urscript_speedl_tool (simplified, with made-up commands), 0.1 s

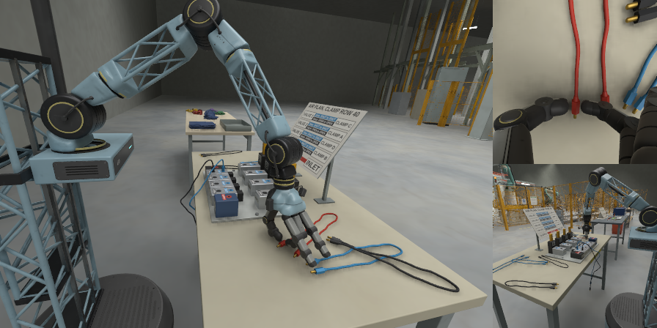R 138 440 573, 9 99 -12, 61 -15 -78, 18, tips 0 -22 158, 30 123 159, 0 19 160, -30 123 159. Base. Camera 1309, 2 32 95, 100 -5 0

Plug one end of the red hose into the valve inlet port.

speedl(in_tool([-0.013, 0.004, 0.022, 0.09, 0.02, 0.00]), a=5)
rq_move(225)
set_thumb([0.000, 0.000, 0.000])
set_index([0.000, 0.000, 0.000])
set_middle([0.000, 0.000, 0.000])
set_ring([0.000, 0.000, 0.000])
set_base([0.000, 0.000, 0.00])
